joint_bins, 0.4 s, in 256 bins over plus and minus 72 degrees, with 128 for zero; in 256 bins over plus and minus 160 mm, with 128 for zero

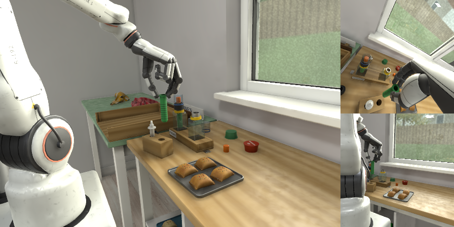R joints -44 -15 120 -58 73 59, 449 223 1055, 1 1 -100, 94 -35 1, 23, tips 22 45 176, 34 88 178, 9 90 178, -14 59 81, -31 59 74. Torso joints 440. Base. Camera 128 -556 1192, 39 88 -25, 90 -42 -7

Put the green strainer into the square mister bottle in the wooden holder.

142 145 106 134 124 113 15 128 128 128 128 128 128 128 128 128 128 129 127 128 128 128 128 128 128 128
